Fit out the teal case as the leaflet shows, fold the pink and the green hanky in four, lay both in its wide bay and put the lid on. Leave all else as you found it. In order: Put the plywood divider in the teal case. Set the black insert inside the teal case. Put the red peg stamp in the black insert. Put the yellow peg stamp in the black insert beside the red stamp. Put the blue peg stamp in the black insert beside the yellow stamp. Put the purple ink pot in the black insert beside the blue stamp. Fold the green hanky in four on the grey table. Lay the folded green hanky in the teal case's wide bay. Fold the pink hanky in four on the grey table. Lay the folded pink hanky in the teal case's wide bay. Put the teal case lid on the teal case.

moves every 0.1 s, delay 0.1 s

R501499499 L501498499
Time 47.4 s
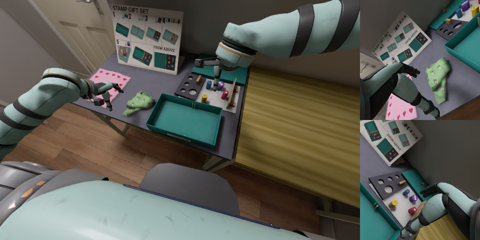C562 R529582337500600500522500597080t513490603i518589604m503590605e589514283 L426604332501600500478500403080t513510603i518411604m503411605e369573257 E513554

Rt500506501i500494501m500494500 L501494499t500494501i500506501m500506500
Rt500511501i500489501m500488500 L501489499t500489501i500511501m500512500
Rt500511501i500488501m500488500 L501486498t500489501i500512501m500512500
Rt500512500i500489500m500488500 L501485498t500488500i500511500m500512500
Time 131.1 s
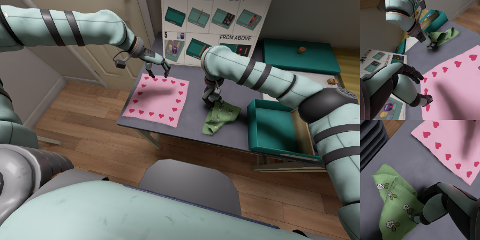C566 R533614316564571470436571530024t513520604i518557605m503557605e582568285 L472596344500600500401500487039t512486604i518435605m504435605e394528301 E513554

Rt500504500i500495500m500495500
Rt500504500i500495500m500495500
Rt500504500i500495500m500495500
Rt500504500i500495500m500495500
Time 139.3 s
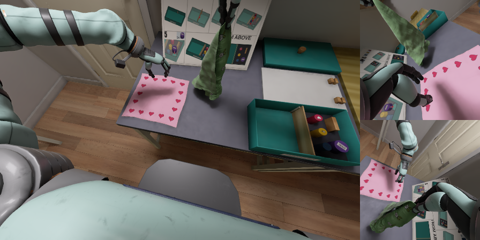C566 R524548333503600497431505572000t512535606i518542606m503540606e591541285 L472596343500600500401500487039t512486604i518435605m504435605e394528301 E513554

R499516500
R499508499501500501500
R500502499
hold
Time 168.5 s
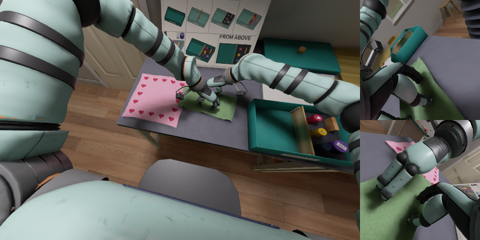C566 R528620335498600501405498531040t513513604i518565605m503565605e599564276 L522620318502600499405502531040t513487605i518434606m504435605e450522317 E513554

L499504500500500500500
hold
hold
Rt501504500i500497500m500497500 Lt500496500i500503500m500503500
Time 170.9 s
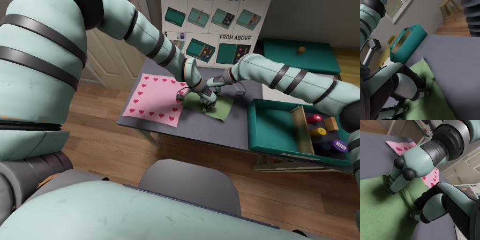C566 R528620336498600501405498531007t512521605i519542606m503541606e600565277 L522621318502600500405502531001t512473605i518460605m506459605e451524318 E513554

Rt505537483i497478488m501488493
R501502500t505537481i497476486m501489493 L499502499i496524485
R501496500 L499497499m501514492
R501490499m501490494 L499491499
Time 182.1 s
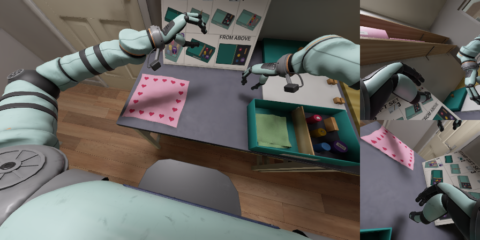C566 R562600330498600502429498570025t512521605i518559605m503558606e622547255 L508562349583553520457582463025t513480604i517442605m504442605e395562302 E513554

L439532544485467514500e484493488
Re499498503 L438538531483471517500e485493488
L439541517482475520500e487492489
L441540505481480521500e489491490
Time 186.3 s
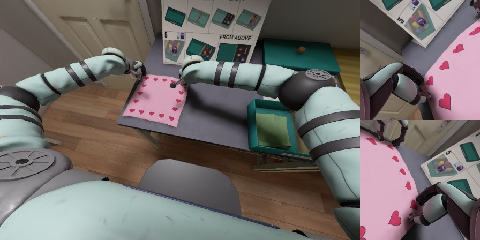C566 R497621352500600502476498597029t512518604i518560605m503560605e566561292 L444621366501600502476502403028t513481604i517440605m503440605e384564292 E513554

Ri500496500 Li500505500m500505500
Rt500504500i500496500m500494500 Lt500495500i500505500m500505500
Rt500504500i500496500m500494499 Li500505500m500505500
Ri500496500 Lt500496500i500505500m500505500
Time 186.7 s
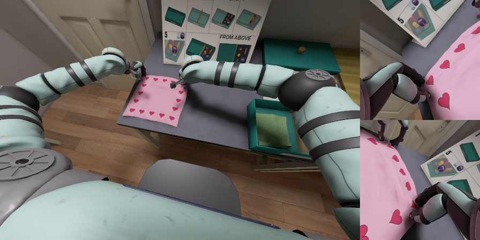C566 R497621352500600502476498597021t512521604i518556605m503554606e566561292 L444621366501600502476502403020t513478605i517446605m504446605e384564292 E513554

Rt500504500i500496500m500495500 Lt500495500i500506500m500505500
Rt500504500i500496500m500496500 Lt500495500i500506500m500505500
Rt500504500i500495500m500496500 Lt500495500i500506500m500505500
Rt500504500i500495500m500495500 Lt500495500i500506500m500505500
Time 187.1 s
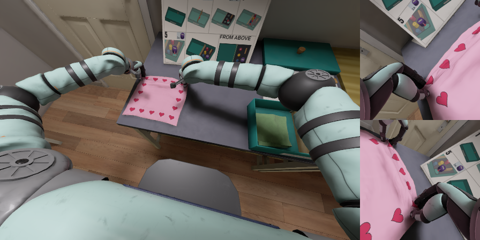C566 R497621352500600502476498597012t512524604i518551605m503548605e566561292 L444621366501600502476502403009t512474605i517452606m504452605e384564292 E513554

Rt500504500i500495500m500495500 Lt500495500i500506499m500505500
Rt501504500i500495500m500495500 Lt500494500i500507499m500505500
Rt501504500i500495500m500495500 Lt500494500m500506500
Rt500505500i500494499m500495500 Lt500497500i500503499m500504500
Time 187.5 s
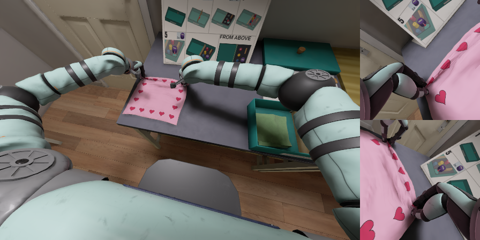C566 R497621352500600502476498597003t512528604i518545606m503543605e566561292 L444621366501600502476502403000t512470605i518457606m504457606e384564292 E513554

Rt500505500i500494499 Lt502482494i499511496m500506497
Rt500506500i500495499m500500499 L500503499t504469485i497520490m501511494
Rt501509497i499496498m500496498 Lt506459476i496525485m501514491
Rt502523490i498486493m501490495
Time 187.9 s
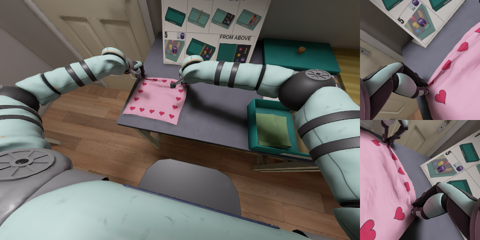C566 R497620352500600502476498597000t513529605i518541605m503542606e566560292 L444621366501600502476502403000t512470605i519459605m503461605e384564292 E513554

Rt505535481i497478488m502485492
Rt506538478i497476486m502484491
L500502499
R501496499 L500497499
R501490499 L500491499
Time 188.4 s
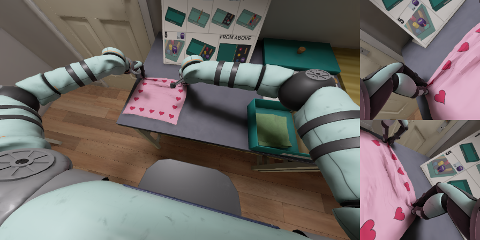C566 R497620352500600502476498597000t513531605i518541605m503540606e566560292 L444620366501600502476502403000t512469605i518459605m504462605e384564292 E513554

R502485499 L500485499
R502484498 L500483498
L501489498
R501496498
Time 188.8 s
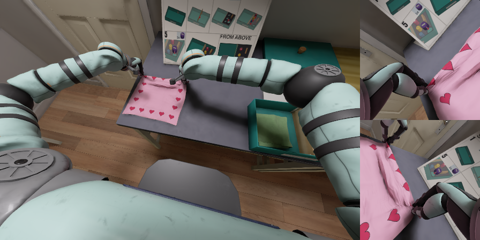C566 R497615352500600502476498597000t513531605i518540605m503539606e567558292 L444615365501600502476502403000t512469605i518459605m504462605e384561291 E513554

hold
hold
L500498499
hold
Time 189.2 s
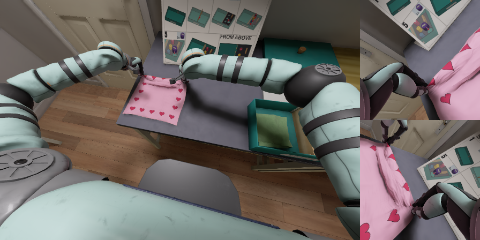C566 R497615352500600502476498597000t513531605i518541605m503539606e567557292 L444615365501600502476502403000t512469605i518459605m504462605e384561291 E513554

R502499498 L501497498
R502499497
hold
hold
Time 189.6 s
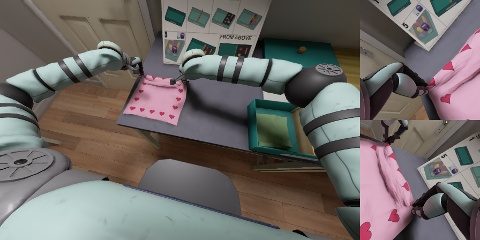C566 R497615351500600502476498597000t513531605i518540605m503540606e568557292 L444615365501600502476502403000t512469605i518459605m504462605e384561291 E513554

hold
hold
R504492499t504532484i497480489m502488493 L503492498t505465482i496521488m501509494
R508484499t503528487i498483491m501489493 L507483498t504470486i497518491m500508496
R513472498t503524490i498485493m501491495 L512471498t503473488i497516492m501507496
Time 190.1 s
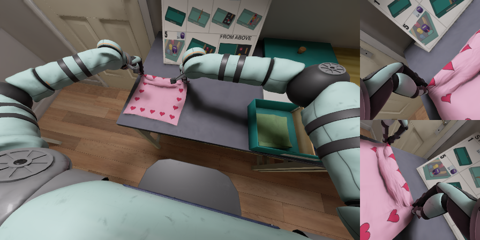C566 R498613351500600502476498597000t513531605i518541605m503540606e569557292 L445613365501600502476502403000t512470605i518459605m503462604e384560291 E513554

R517462498500499500500t502522491i498487494 L516461498t503475490i497515493m501506497
R520456498t502520492i499488494m500492495 L519456498t502477491i497513494m501505497
R521454498t501519493i498489495e519472496 L521455498t502478492m501505498
R524455498500499500500t501518494i499490496m498492496e520472494 L523455497500499500500t502479493i497511495
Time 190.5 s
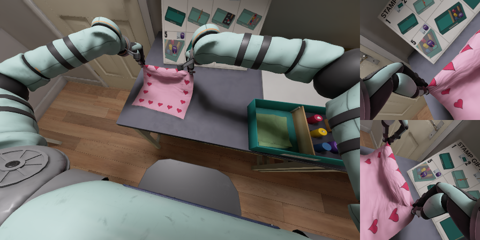C566 R506597351499600502476498597000t513530605i517540605m506541607e576548291 L452596365501600502476502403000t513470606i519460605m505461605e386555295 E513554

R527456498i499491496 L527456497
R533459497t501518494i496493497 L533459497t501480493i496510496
R538463498 L538463497
R543467498m502493496 L542466497i495509496
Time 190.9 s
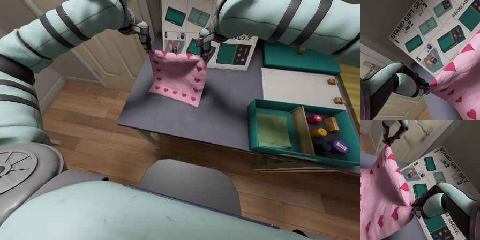C566 R519579351499600503475497597000t512530605i518539605m502540607e587537287 L465579364501600502477502403000t513470606i521461605m504462605e393549303 E513554

R546469498 L544469497m500505497
R547471497 L545470496501499500500
R547472497500499500500 L546471496
R546474499 L545474498t503481494
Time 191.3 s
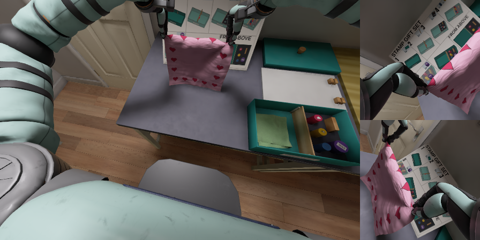C566 R538566350499600502474497597000t512530605i517539604m504540607e599531279 L484565363500600502478502403000t511470606i516459605m502462605e408542313 E513554

R545480501t502517494 L543480500m502504498
R537494506 L535494505
R526509508 L525509508
R512522502 L512522502
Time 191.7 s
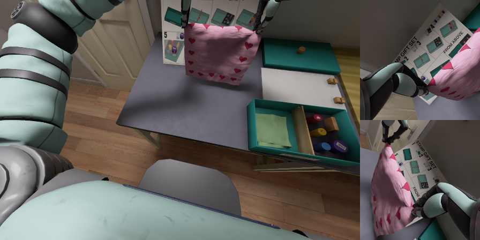C566 R555560352498600502474497596000t511530605i517539604m505540607e607530272 L501560364500600502478502403000t511470606i516459605m504461605e426537319 E513554

R502529491 L500530491
R495529477500500499500 L494530478
R491527467 L491527468
R491526463 L489526464
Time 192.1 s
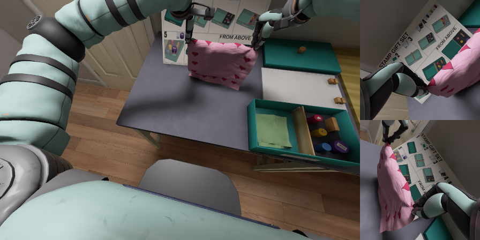C566 R556572346499600502474497596000t511530605i517539604m505540607e612535267 L503572358500600503478503403000t512470606i516459605m504461605e426543318 E513554

R491526463499500500500 L490526463499500500500
R491525464497500501500 L490526464497500500500
R491524465495500501500 L490525466496500501500
R491523465494500501500 L491524465495500501500
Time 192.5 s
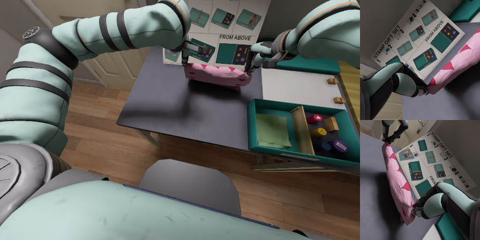C566 R553584331499600500474499597000t511530605i517539604m505540607e617538261 L499584343500600501478501403000t512470606i516459605m504461606e419547317 E513554

R491523465493499502500 L490523465495500501500
R492522465491499502500 L490522466494500502500
R492521466491500502500 L491522466493500502500e496511498
R492521468491500502500 L492521468493500501500e497514497
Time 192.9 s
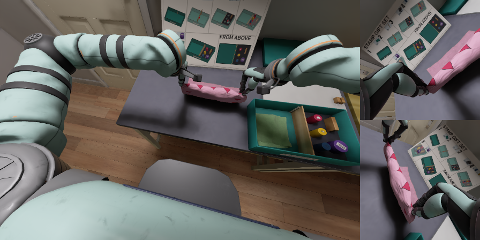C566 R550594316496599490473509596000t512530605i517539604m505541607e620541258 L496593328498600494478494403000t512470606i516459605m504461606e416550316 E513554

R492519470492500502500 L492520470493500501500
R494514477494500501500 L493515477495500501500
R496509485495500500500 L495510484497500501500
R497505491 L497504491
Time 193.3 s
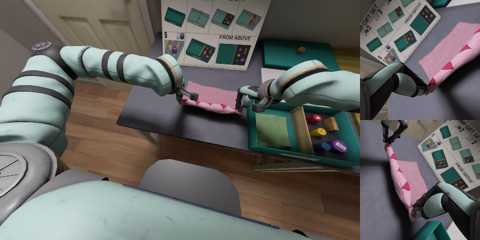C566 R547601305494598480473518595000t512530605i517539604m505541607e621544256 L493601317497599487478486403000t512470606i516459605m504461606e416554315 E513554

hold
L498500499499500500500
R499499499 L498500499
L498499499
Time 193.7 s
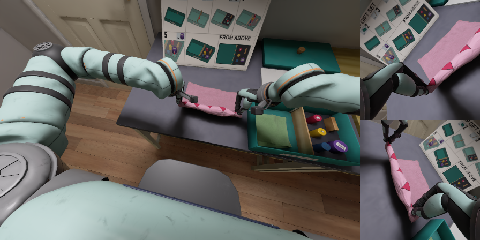C566 R547602304494597478473519594000t512530605i517539604m505541607e621544256 L493602316497599486478485404000t512470606i516459605m504461606e416554315 E513554

R501497502502501500500 L500497502502500499500
R503494506505501499500 L503495506505500499500
R507492512508501498500 L507494514508501498500
R510492518510502498500 L509494521510502497500
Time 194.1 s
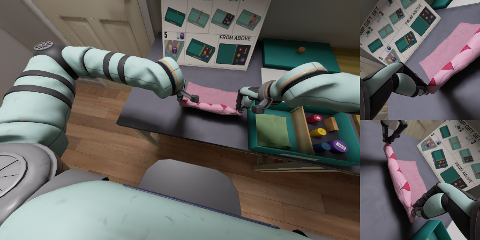C566 R548601306495598483474515595000t512530605i517539604m505541607e621544255 L494600319498600491478490403000t512470606i516459605m504461606e416554316 E513554

R510497524510502498500 L510498527509502498500
R509504527510502497500 L510504530506502499500
R508510528508502498500e496511507 L509511531503502499500
R508514526506502499500e495512508 L508516530501502499500
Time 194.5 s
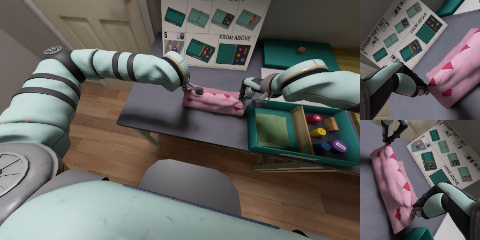C566 R553601318498600497477502597000t512530605i517539604m505541607e621546255 L499601332500600502475501403000t512470606i516459605m504461606e418557316 E513554

R507518524504502499500 L506519528
R506521522 L506521526500502499500
R505521520501501500500 L505522523
R504521518501502500500 L504522520501501500500
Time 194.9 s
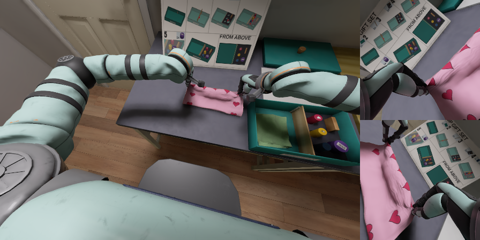C566 R556609328499600501479499598000t512530605i517539604m505541607e619551258 L503609344500600501472501404000t512470606i516459605m504461606e421563315 E513554

R503520513 L503519516501501500500
R502517510 L502517511
R501512506 L500513507
R500507503 L499508503
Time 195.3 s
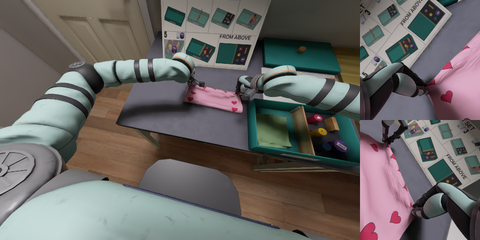C566 R558618334499600501481498598000t512530605i517539604m505541607e617557261 L505617350500600502471502404000t512470606i516459605m504461606e424568314 E513554

L498504500
R498500500
hold
hold
Rm499493496 Lt502482493
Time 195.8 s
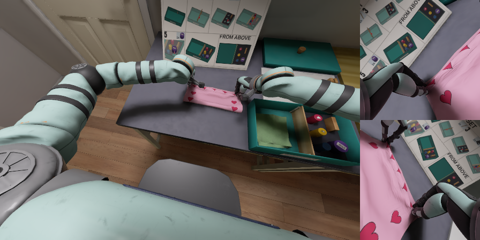C566 R558619335499600502481498598000t512530605i517539604m505541607e616558261 L505619351500600502471502404000t512470606i516459605m504461606e424570314 E513554

Rt502509497i501500500m499501498 Lt502490496i501503498m499497499
Rt501495499i502517503m499513500 Lt501505499i502486502m499485501
Rt501485499i501524501m500523499 Lt501515499i501478501m499477501
Rt501482499i500524500m501522499 Lt501518499i500476501m500476500
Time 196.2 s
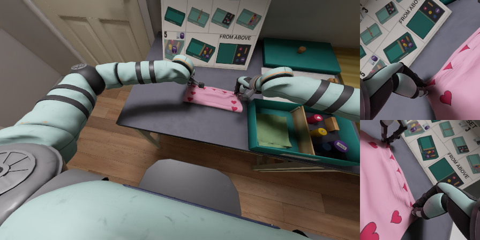C566 R558619335499600502481498598001t512530605i517542605m503544606e616558261 L505619351500600502471502404000t512470605i517458605m504457605e424570314 E513554

Rt500487500 Lt500514499i500484498m500486499
Lt500506499m500493499
Rm500501500 Lt500502500
hold
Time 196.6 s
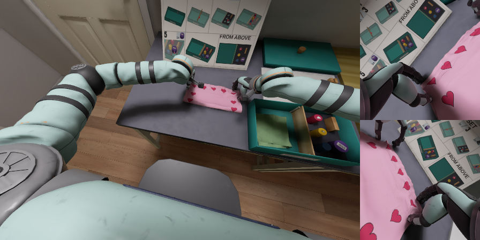C566 R558619335499600502481498598039t513513604i518565605m504566605e616558261 L505619351500600502471502404039t513487604i517435606m503435605e424570314 E513554

hold
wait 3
L499497499
R500497499 L499495499
R499494499 L500487499
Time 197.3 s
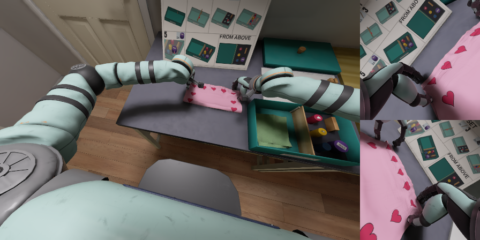C566 R558619335499600502481498598040t512513605i517566605m504565605e616558261 L505619351500600502471502404041t513487605i518434605m503434605e424570314 E513554

R499490499500499500500 L501481496500502500500
R498486499500497500500 L501480485500509500500
R495484499500495500500 L502483473500516500500
R490485500500489499500 L504490463500523500500
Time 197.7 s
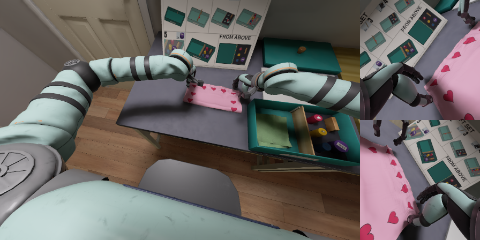C566 R557615335499600502478498597040t512513605i517566605m504565605e616556261 L505612346501600502462502407041t513487605i518434605m503434605e422566314 E513554

R486488502500483500500 L506496459499528500500
R482494503500479500500 L509500464499530500500
R480499503501477500500 L513502473499531500500
R479501503500475500500 L515502481499531500500e502496502
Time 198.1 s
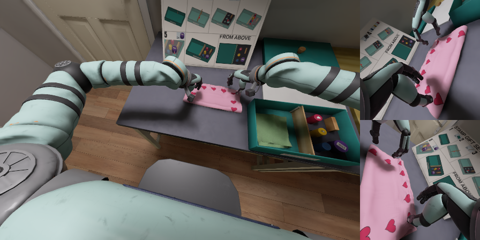C566 R551611336499600502452498588040t512513605i517566605m504565605e615553264 L509611331501600502428502431041t513487605i518434605m503434605e417566313 E513554

R480501503500475500500 L517502487500531500500
R479502503500475500500 L518502491500531500500
R479502502500475500500 L519502492499530500500
R480503502501475500500 L518502492499530500500
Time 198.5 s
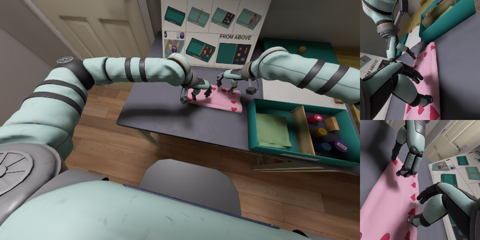C566 R542613338499600501423498564040t512513605i517566605m504565605e610554269 L517612326501600501404502471041t513487605i518434605m503434605e419564314 E513554

R481505502501476500500 L518503492499530499500
R483508501500480500500 L517506493500529499500
R487510501500484500500 L515509494500527499500
R492512501500490500500 L511513495500519500500
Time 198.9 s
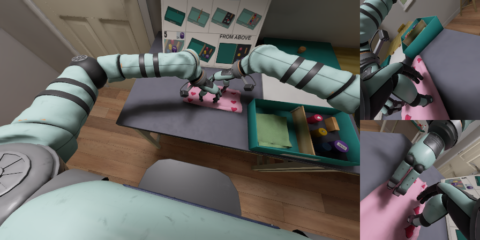C566 R534616339498600500406498535040t512513605i517566605m504565605e602560275 L525615323502600499401502515041t513487605i518434605m503434605e428565316 E513554

R496511500501495500500 L506515496501510500500
R498508499 L501512498501504500500
R499504499500500500500 L499507499
R500503499 L499504499
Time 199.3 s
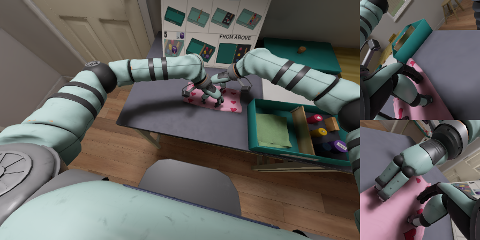C566 R532620340498600501404498528041t512512604i517566605m504565605e599564277 L527620322502600500404502529041t512487604i518434605m503434605e434569316 E513554

R500503499t501501500
hold
Lt501499500
Rt502504500i500497500m500497500 Lt501496500i500503500m500503500
Rt501505500i500495500m500495500 Lt501494500i500505500m500505500
Lt501495500
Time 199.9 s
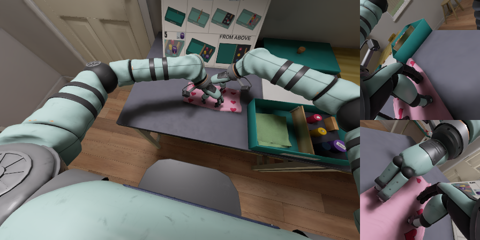C566 R532620340498600501404498528040t511512604i517565605m504565605e598565278 L527621323502600500404502529040t512488604i518435605m503435605e434569316 E513554

Rt501505500i500495500m500495500 Li500505500m500505500
Rt501505500i500495500m500495500 Lt501495500i500505500m500505500
Ri500495500m500495500 Li500505500
Rt501505500i500495500m500495500 Li500505500m500505500
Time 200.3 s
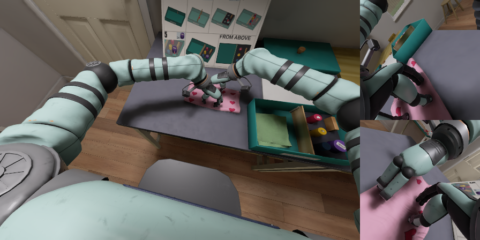C566 R532620340498600501404498528032t511514604i517559605m504559605e598565278 L527621323502600500404502529033t512485604i518440605m503441605e434569316 E513554

Rt501505500i500495500m500495500 Lt500495500i500505500m500505500
Ri500494500m500495500 Li500505500m500505500
Rt501505500i500494500m500495500 Lt500495500i500505500m500505500
Rt501505500i500494500m500495500 Lt501495500i500505500m500505500
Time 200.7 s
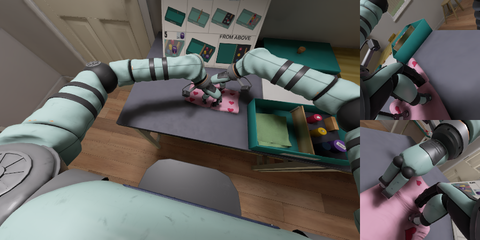C566 R532620340498600501404498528024t512517604i517554606m504553605e598565278 L527620323502600500404502529024t512483604i517445605m503446605e434569316 E513554

Rt501505500i500493499m500495500 Lt501494500i500506500m500505500
Rt501505500i500493499m500495500 Lt501494500i500506500m500505500
Rt500505500i500493499m500495500 Lt501494500i500506500m500505500
Rt500505500i500495500m500495500 Lt500494500i500506500m500505500
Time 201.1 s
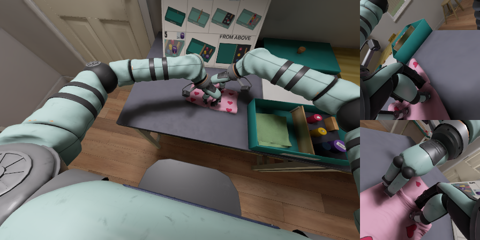C566 R532620340498600501404498528013t512521604i518547605m504547605e599565278 L527620323502600500404502529014t512479605i517452606m503452605e434569316 E513554

Rt500505500i500495500m500495500 Lt500494500i500506499m500505500
Rt500505500i500495499m500495500 Lt500493500i500507499m500506500
Rt500506500i500495498m500495500 Lt500498499m500506499
Rt501508498i500495498m500498499 Lt501489497i500506498m500504498
